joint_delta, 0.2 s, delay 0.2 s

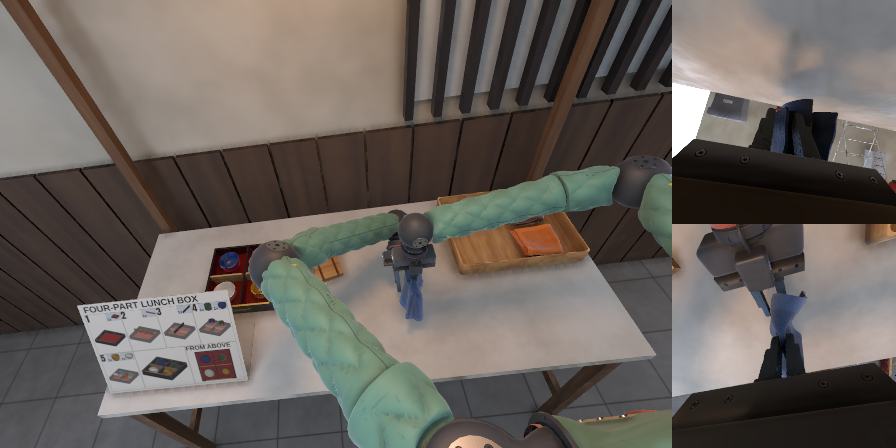R joints 83 10 -100 102 -99 80 -87, 627 193 973, 0 0 -100, 0 -100 0, 8. L joints 77 35 -109 84 122 -100 46, 656 204 871, -82 0 -57, 0 -100 0, 24. Torso joints 798. Base. Camera 46 353 1878, 67 4 -74, -6 -99 -10

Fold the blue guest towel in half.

R500500500500500500500497 L500500501500500499500490 B500500500
